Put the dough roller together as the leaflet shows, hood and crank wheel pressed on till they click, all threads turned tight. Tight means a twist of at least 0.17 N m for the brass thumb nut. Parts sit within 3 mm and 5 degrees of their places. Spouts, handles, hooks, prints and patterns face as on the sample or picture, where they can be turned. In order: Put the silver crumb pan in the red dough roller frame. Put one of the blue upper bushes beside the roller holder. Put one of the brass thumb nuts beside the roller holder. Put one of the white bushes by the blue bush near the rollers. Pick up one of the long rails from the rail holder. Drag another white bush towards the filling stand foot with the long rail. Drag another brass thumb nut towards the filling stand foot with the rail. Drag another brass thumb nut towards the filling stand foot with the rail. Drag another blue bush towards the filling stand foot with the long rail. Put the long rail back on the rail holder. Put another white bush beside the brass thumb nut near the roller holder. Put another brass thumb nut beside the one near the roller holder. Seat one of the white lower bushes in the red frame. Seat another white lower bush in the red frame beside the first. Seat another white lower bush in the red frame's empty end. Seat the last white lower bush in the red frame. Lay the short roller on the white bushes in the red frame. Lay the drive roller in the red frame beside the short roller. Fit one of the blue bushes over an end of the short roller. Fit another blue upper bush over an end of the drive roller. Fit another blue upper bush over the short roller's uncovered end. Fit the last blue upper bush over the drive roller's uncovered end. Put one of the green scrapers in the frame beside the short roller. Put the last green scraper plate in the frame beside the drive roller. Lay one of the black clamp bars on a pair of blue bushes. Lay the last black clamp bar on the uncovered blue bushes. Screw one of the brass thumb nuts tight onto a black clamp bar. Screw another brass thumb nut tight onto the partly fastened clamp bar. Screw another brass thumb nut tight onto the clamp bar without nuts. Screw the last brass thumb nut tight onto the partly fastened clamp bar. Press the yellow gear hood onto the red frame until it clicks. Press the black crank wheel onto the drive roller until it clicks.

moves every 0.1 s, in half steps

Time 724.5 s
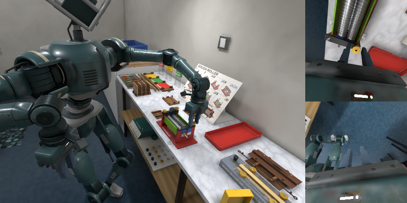C528 R439609332500600500484500401025e366556313 L556624421500600501579499561033e526555488

L500500500500384500500
L500500500498384499500
L500500500498384499500
L500500500500384500500
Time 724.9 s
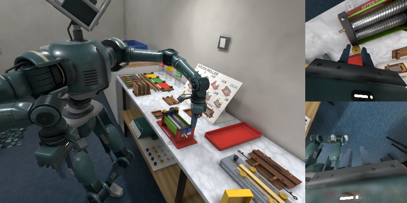C528 R439609332500600500484500401025e366556313 L556624421501600500507500600033e526555489

L500500500499384502500e501490496
L501500498499384502500
L502500501500384500500
L500502500500386500500
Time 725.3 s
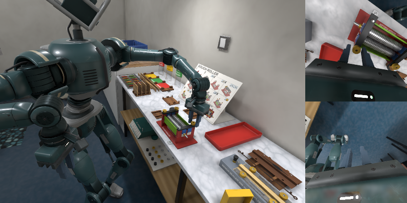C528 R439609332500600500484500401025e366555313 L556624421501600500431500572033e526554488

L500500500500388500500
L500498500500402500500
L500500500500424500467
L500500500500458500500
